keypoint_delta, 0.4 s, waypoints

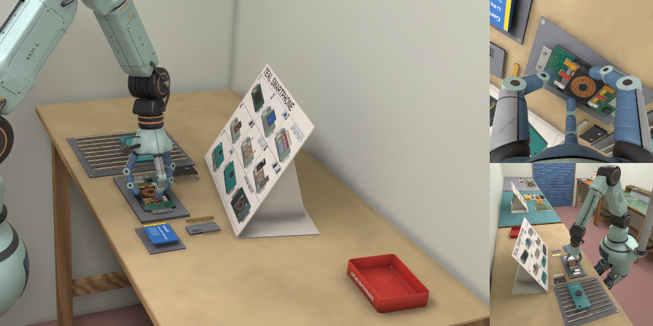R -151 872 1703, 8 98 -18, -40 20 89, 60, tips 0 -35 146, 35 19 147, -34 19 147. Base. Camera 907, 3 42 91, 100 -7 0

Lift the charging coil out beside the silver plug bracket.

R498499503492505519510496481t500507497i486494496m512494496
